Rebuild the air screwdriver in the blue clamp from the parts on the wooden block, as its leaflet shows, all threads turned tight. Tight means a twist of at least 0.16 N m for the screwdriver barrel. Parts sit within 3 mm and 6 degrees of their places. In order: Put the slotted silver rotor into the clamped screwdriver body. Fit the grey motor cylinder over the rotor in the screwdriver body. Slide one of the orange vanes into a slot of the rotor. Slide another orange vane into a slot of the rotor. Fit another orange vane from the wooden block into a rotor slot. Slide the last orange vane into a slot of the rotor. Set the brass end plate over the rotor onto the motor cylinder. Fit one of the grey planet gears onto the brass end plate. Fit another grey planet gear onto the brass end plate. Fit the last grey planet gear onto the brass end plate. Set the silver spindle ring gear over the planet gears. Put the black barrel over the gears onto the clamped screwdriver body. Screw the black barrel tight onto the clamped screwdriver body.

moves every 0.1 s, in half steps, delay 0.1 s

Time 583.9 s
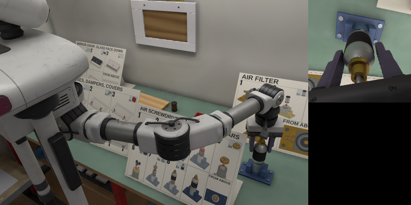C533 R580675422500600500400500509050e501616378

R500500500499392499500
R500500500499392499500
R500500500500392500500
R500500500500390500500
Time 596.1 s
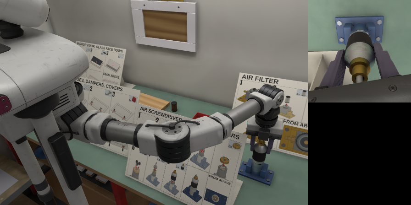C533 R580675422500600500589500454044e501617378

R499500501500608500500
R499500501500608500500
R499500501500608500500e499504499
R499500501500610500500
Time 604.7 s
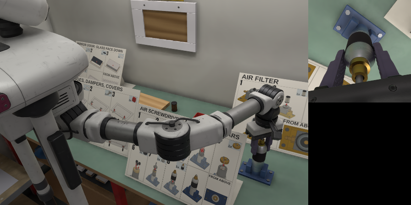C533 R580676421500600499402500482044e501616378

R500500503501554499500
R500500503501536499500
hold
hold
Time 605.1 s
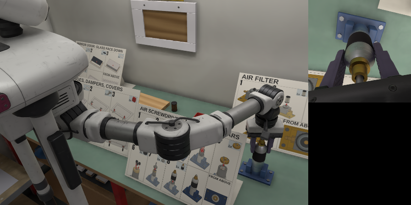C533 R580676421500600499401501515044e501615378

R500500503500502500512
hold
hold
hold
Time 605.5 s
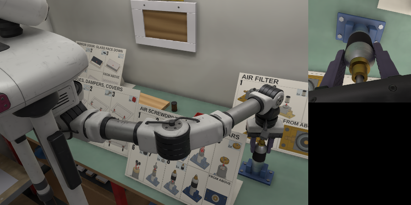C533 R580676421500600499401500516044e501615378

hold
hold
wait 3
R499496499
R499478499
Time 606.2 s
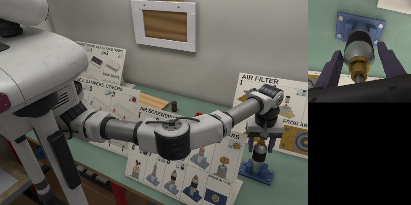C533 R580676422500600499401501516056e501615378

R500456500
R501432501
R500416500
R500408500
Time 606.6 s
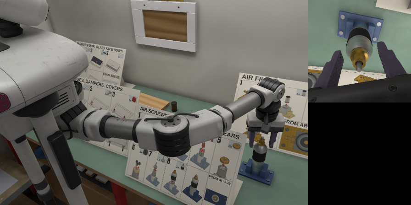C533 R580667422500600500401501516056e501611379

R500412500
R500430500
R500452500
R501476501
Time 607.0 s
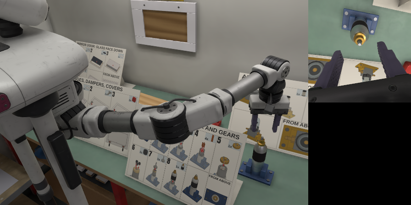C533 R580650422501600500401501516056e500603381

R500492500
R500500500
hold
hold
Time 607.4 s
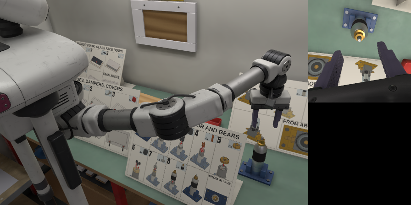C533 R580646422500600500401500516056e500601382

hold
hold
hold
hold
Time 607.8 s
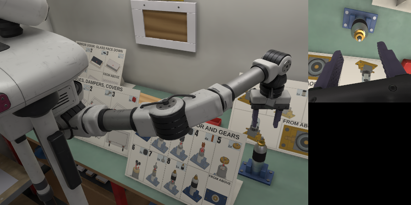C533 R580646422500600500401500516056e500601382

hold
hold
hold
hold
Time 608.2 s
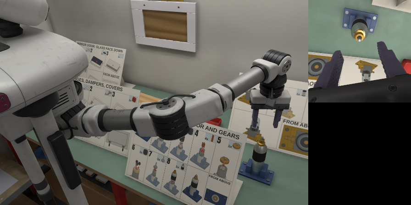C533 R580646422500600500401500516056e500601382

done
